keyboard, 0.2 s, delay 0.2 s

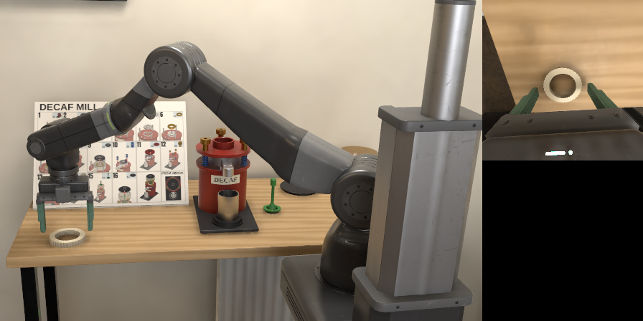R -400 614 1308, 0 100 0, 99 0 17, 98. Base. Camera 652, 1 32 95, 100 -3 0

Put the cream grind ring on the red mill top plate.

> f9 x21
